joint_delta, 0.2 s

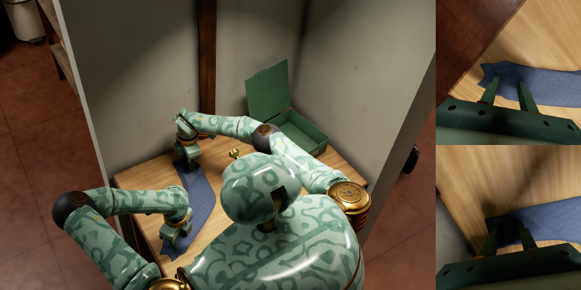R joints 95 4 -105 39 -108 90 -77, 644 -103 18, -1 0 -100, -99 10 1, 39. L joints 110 20 -122 118 103 -71 146, 393 76 17, 1 0 -100, 49 -87 1, 39. Torso joints 258. Base. Camera -268 352 1221, 57 -36 -74, -52 -85 1

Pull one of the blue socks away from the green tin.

R525510498521502518501501 L530509509521531489500500
